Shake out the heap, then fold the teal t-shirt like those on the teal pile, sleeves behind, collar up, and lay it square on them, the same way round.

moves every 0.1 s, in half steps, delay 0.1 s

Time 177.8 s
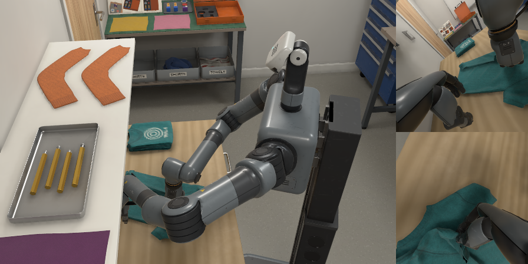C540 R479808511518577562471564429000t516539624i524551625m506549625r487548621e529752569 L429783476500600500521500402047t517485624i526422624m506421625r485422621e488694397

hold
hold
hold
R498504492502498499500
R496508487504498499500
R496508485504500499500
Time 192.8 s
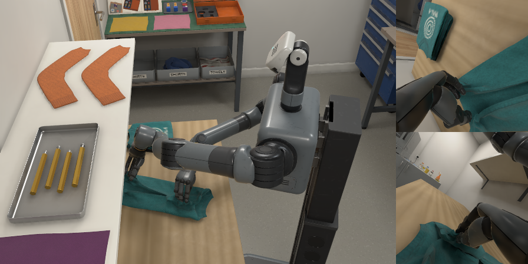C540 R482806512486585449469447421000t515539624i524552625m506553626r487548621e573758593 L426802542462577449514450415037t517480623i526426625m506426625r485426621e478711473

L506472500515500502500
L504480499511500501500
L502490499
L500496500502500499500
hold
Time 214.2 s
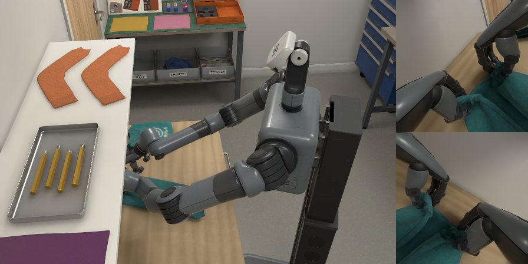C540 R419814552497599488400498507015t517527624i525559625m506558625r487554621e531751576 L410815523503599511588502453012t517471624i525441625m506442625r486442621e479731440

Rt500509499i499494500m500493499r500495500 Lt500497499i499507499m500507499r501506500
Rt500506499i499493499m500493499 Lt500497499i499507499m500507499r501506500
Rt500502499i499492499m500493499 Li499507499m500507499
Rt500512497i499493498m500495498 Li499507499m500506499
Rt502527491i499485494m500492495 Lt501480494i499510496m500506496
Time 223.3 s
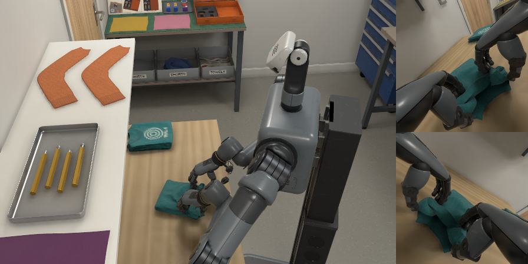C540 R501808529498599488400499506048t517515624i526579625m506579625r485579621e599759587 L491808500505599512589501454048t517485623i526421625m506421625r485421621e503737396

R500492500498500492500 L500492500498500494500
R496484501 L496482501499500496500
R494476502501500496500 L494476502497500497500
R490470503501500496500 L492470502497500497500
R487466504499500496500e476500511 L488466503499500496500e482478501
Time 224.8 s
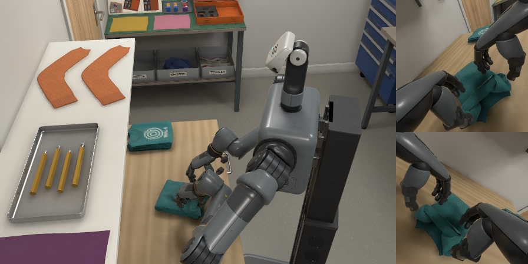C540 R499800529505599486400506506051t517513624i527580625m506581624r484581621e593760589 L490800500512599509588494454051t517487623i527420625m506419625r484419621e498731396

R512538497502500508500 L512536499502500508500
R508538498502500506500 L506538498502500506500
R504540499501500504500 L502540499501500504500
R502538499501500504500 L502538501503500503500e508516506
R502532499 L502532499e505510505
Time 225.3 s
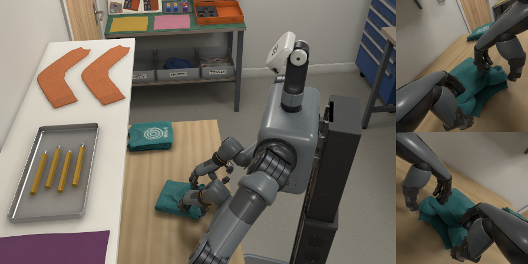C540 R501811528499599488400499506053t517512623i527581625m506582624r484582621e600760586 L492811500505599511588501453053t517488623i527419624m506418625r484419621e503739397

R502522499501500502500 L502522499501500502500
R502512499 L502512499
R502510501i500501500
hold
R501508502499500498500 Lm500501500
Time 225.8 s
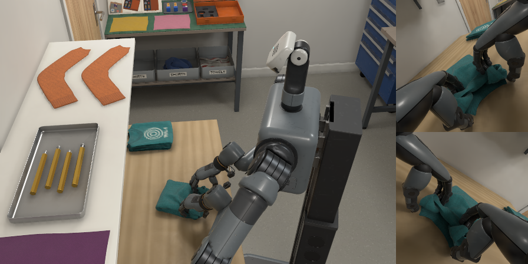C540 R501814528496599489400497506053t517512623i527581625m506582624r484582621e601760585 L493814500503599512588503453053t517488623i527418624m506418625r484419621e504740397

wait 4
Rm500499501
Ri500501501
hold
Rm500500501 Li500501501
hold
Ri500502500
hold
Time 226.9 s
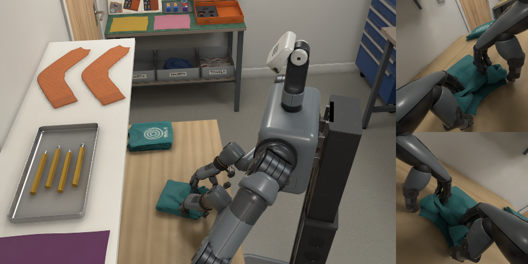C540 R501814528495599488400496506053t517512623i527581625m506581625r484582621e601759585 L492814500503599512588503453053t517488623i527419625m506418625r484419621e504740397

Lm500501501
hold
hold
L499506498
Ri500502499 Li500500499
hold
Lm500501499
Rm500500499
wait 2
Ri500501501m500500501
R502506501500500500500 L499504498501500502500
R504504501503500510500 L501502498503498510500m500501501
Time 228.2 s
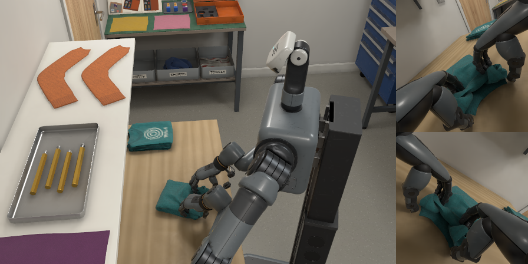C540 R501814528495599488400496506054t517512623i527582624m506582624r484582621e601760585 L492815500502599512588504453053t517488623i527418624m506419624r484419621e504740397

R504504499507500517500e526496490 L503500497505498517500
R506502498508500521500 L503498497505500524500i500501501
R506500498506500519500 L504498499506500521500
R502500499503500512500 L502500499503500512500
R500500500 L502500499m500499500
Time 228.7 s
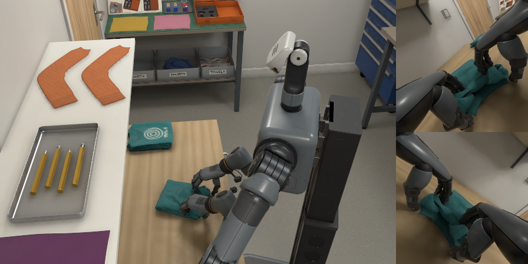C540 R502814528479598493402480506054t517512623i527582625m506582625r484582621e608758582 L493814500486598517587520454052t517488623i527419625m506419625r484419621e508743396

Li500500499
hold
hold
Rt500504500i500496500m500496500r500496500 L500500500t500495500i500504500m500505499r500504500
R500502500t500505500i500495500m500495500r500495500 L500502500501500502500t500494500i500505500r500505500
R500502500501500502500t500505500m500494500 Lm500505499r500505500
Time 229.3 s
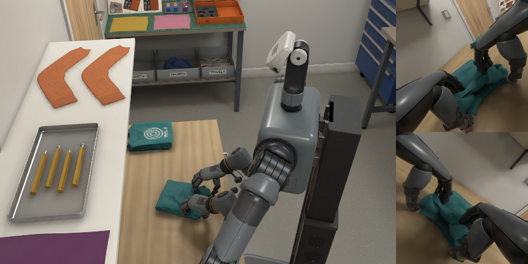C540 R502814528479598494402479506053t517512624i527582625m506581625r484581621e608758582 L493814500485598517586521454052t517488623i527420624m506419625r484419621e509743396

R500502500t500504500i500495500m500494500r500495500 Lt500496500i500504500m500504500r500505500
Rt500504500i499495500m500494500r500495500 L500502500t500497500i500504500m500504500r500505500
R500502500t500504500i499495500m500494500r500495500 L500502500501500502500t500497500i500504500r500505500
Rt500504500i499494500m500494500r500495500 L500502500t500497500i500504500m500504500r500505500
R500502500501500502500t500504500i499494500m500494500r500495500 Lt500496500i500504500m500504500r500505500
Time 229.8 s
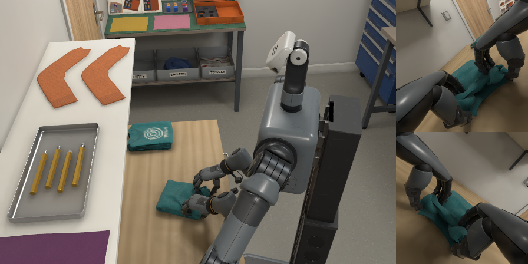C540 R502814528478597494403478506039t517519624i526575625m506573625r485573621e609758582 L493814500484597517586522454038t517481623i526426624m506426624r485427621e509744396

Rt500504500i499494500m500494500r500495500 L500502500i500504500m500504500r500506500
R502504499t500504500i499493499m500494499r500495500 Lt500496500i500504500m500504500r500506500
Rt500504500i499493499m500493499r500495500 L500502500501500502500t500496500i500504500m500504500r500506500
R502504499500500500500t500505500i499493499m500494499r500495500 Li500504500m500504500r501506500
Rt500505500m500494500r500495500 L500502500t500496500i500504500m500504500r501506500
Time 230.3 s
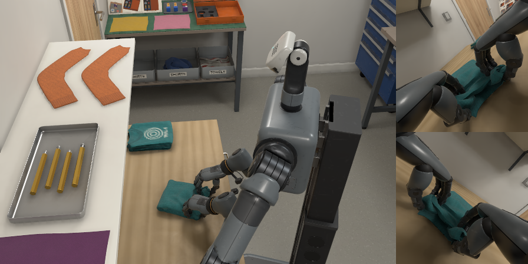C540 R502814528477597494403477506026t517523624i525567625m506565625r486566621e609758581 L493815500483597517586523454028t517476623i526431625m506432624r486436621e509744396

R501506502500500500500t500505500i500495500m500495500r500495500 Lt500496500i500505500m500504500r501506500
Rt500505500i500495500m500494500r500495500 L502502499t500496500i500505500m500505500r501506500
R502506499500500500500t500506500i499494500m500493499r500495500 L502504499501500502500t500496500i500505500m500505500r501506500
Rt500507499i499493499m500495499r500495500 L500504500t499495500i499506500m500505500r501506500
R504508501500500500500t500507499i499492499m500498498r500495500 Li499506500m500505500r501506499
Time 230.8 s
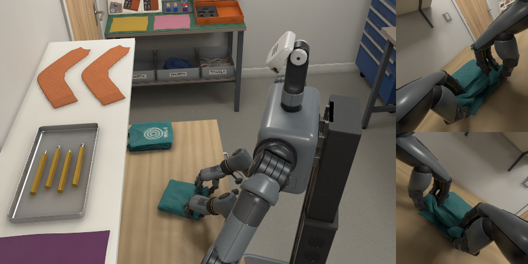C540 R501814528475597494403476506017t517528624i525563625m506561626r486559621e609758581 L493815500482597518586524454019t517472624i525436625m506437625r487445621e510744396

Rt500505499i499492499m500499499r501494500 Lt500495500i499507500m500506500r501506499
R502508501t500508498i500494498m500495498 Lt500494500i499508499m500506500
Rt502522492i499486494m500490497 Lt500494500i499509499m500507499
Rt504535484i498479490m500486494 Lt500494500i499509499m500507499
Rt505536482i498478490m500486494 Lt500492499i500504499m500503499
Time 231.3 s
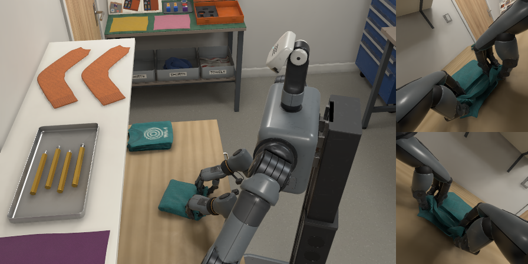C540 R502814528475597494403475505009t517533623i524558625m506559625r487553622e610758581 L493815500482597518585525454009t517467624i524442626m506442626r487452621e510744396

Ri498480491 Lt501488497i499509497m500505498
Lt503473490i499518493m500510496
Rr500498499 Lt505462481i498525488m500514493
Rt505532483i498479490m500486494 Lt506460478i498527487m500515492
Lt506460479
Rt505533483r500498500 Lm500514493
hold
Rr500498500 Lm500515493
Ri498478490r500498499
hold
Li498527487
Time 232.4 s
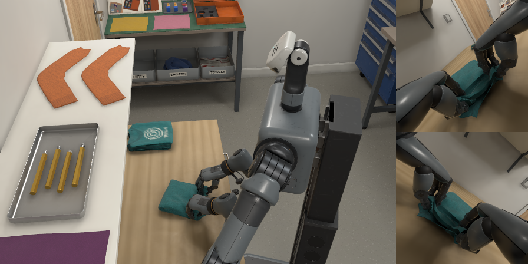C540 R502814528475597494403475505002t517538622i524556624m506557625r487551621e610758581 L493815500482597518585525454003t517464624i524444626m506444626r487452621e510744396

Rm500486494
R501502502r500498500 L498498499
R499494502 L496490499e492494500
R497484503t505534483 L494482502t506460479e489490499
R494476502i498478490 L494474502e491488496
R494472502m500486493 L494468502
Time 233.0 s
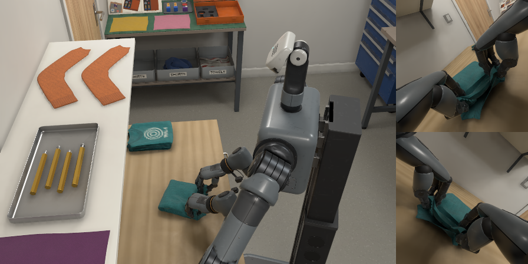C540 R501812528475597494403476505002t517538622i524556624m506557625r487550622e610758582 L492812500482597518586524454003t517464624i524444626m506444626r487452621e508743396

R494470502t505534482m500485493r500498499 L494470502
R494476502t505535482i498477489 L496476501
R496482501 L496484501
L498492501
Rm500485493r500498500
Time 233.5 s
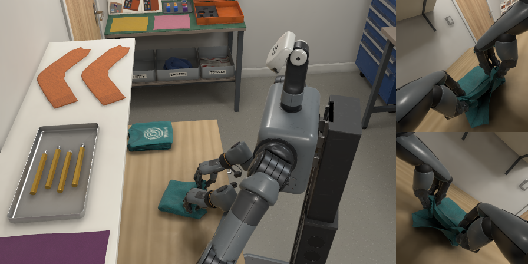C540 R500805529476597494403476505002t517538623i524556625m506556626r487549621e608758583 L491806500482597518586524454003t517464624i524444626m506444626r487452621e507741395

hold
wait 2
Rt505536481
R500498500 L500500500501500504500t504467484i498521491m500510495r500496501
R500496500501500502500 L502500499502500506500t501493496i500499498m500492499r499484502
R498496501e499498502 L504500499502502508500t500522500i502478500m500477500r497467502
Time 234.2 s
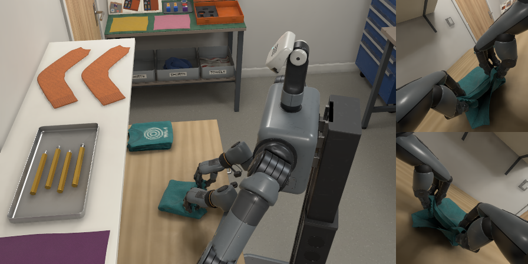C540 R500805529475597494403475505002t517538623i524556625m506556626r487549622e609758583 L491805501480596518585526454004t517463624i524444626m506443626r487447622e508741395

R498496501501502502500e497498503 L503500497502502508500t500530500i503472500m500473499r497465500
L501500498502502506500t500534500i502474499m500477499r498477498
R499498498501500502500 L502500499500500506500t500517499i502485498
R499496498 L504500499500500508500t500505499i501495498
R500496500501500502500 L504500499502502508500t500499500i500499500
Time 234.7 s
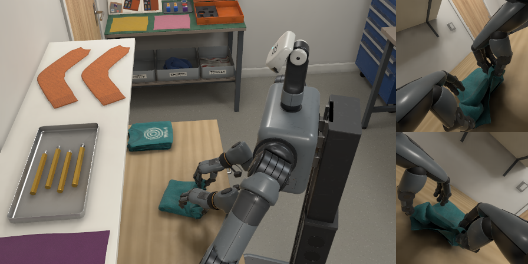C540 R499804529473596495404474506002t517538623i524556625m506556626r487549622e608758583 L491805500474595519583532454064t517495623i527414625m506414625r484414621e509742395

R500496500 L502500499502502508500
R499496498501500502500 L502500499502502508500t500499500
R499496498 L502500499502500506500t500499500
R500496500501500502500 L502500499502500506500
R500496500501500504500 L504500499502502508500
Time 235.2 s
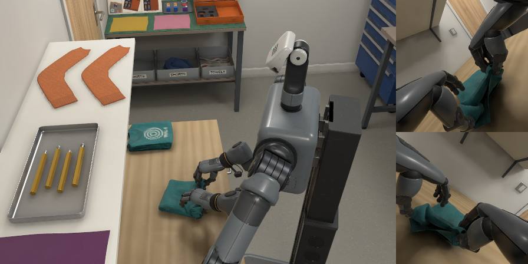C540 R499803528472596495404472506002t517538623i524556625m506556626r487549622e609758583 L492805500468592521580538454063t517493623i527414625m506414624r484414621e510742395

R500496500 L506500498502502508500
R498494499501500502500 L510500497500502508500
R498492499501500504500 L514500498501502510500e501504502
R498490499502498506500i498476489 L522502496499504513500
R498488499502498506500 L526504497501506516500
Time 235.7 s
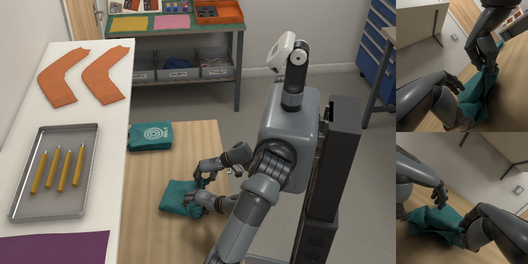C540 R499801528469595496405469506002t517538623i524556625m506556626r487549622e609758582 L494805499460589523575546452062t517493623i527414625m506414624r484414621e511743395

R498490499502500506500 L524506497501506516500
R498494499502500506500m500484492 L520508496500504515500
R499496498501500504500 L516514498499502511500
R500498500 L513518501
L509518502
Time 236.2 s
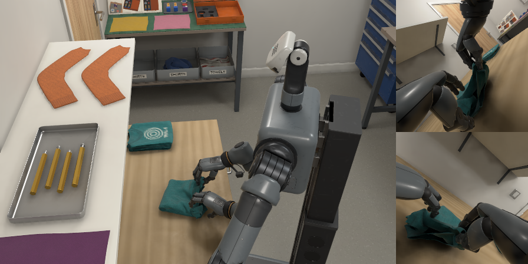C540 R498799528464593497407464505002t517538623i524555625m506556626r487548622e610757582 L500807499450583525566555449062t517493623i527414625m506414624r484414621e514747396

L504516499
L502510499
hold
hold
hold
R498494501 L501500504501498498500
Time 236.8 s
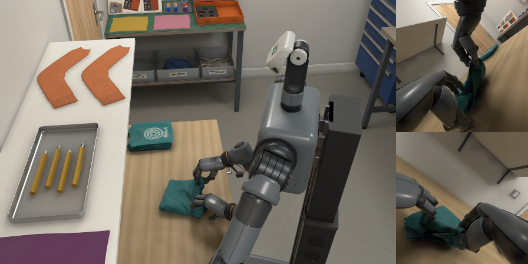C540 R498799528464593497407464505002t517538623i524555625m506556626r487548622e610757582 L501810499450583525567555449062t517493623i527414625m506414624r484414621e515748397

R496490501499500502500 L502500508503496497500
R497486503 L504500513504492499500
R495482505497498503500 L504500515506490498500
R493478504497498505500 L505500517505490496500e506520519
R495480504497498505500 L505502517505490496500
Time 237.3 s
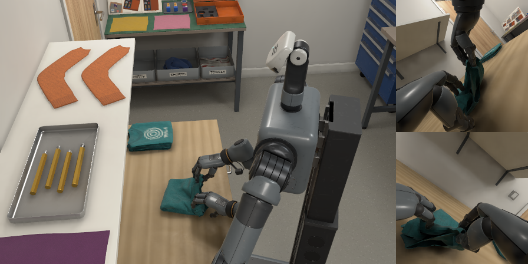C540 R497796529462592495407462505002t517538623i524555625m506556626r487548622e610757583 L501810502451583525571555456062t517493623i527414625m506414624r484414621e516752399

R495484504497498503500 L504500513506492498500
R496488501 L503500510504494499500
hold
R500498500501500502500
hold
